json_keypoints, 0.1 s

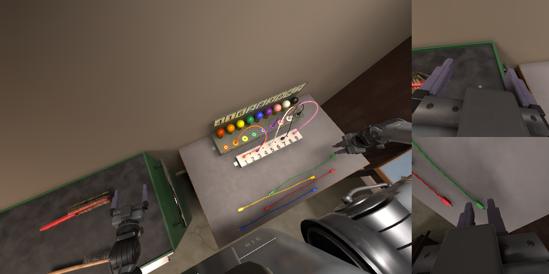R 115 -787 107, -1 -3 -100, 88 -47 0, 26. L 351 246 250, 91 -12 -40, -21 -96 -18, 94. Base. Head -25 68. Camera 211 -24 888, 33 -16 -93, -42 -91 0
{"right": {"points": [116.2, -783.5, 226.8, 94.6, -776.0, 106.8, 135.2, -797.4, 106.9]}, "left": {"points": [242.3, 260.9, 298.3, 339.2, 191.5, 239.7, 363.0, 301.1, 260.1]}, "base": [0.0, 0.0, 0.000], "head": [-0.435, 1.194]}

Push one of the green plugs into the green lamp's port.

{"right": {"points": [110.2, -779.9, 218.3, 82.3, -789.0, 99.6, 125.0, -805.8, 99.8]}, "left": {"points": [242.3, 261.0, 298.4, 339.3, 191.6, 239.8, 363.0, 301.2, 260.1]}, "base": [0.0, 0.1, 0.000], "head": [-0.433, 1.194]}
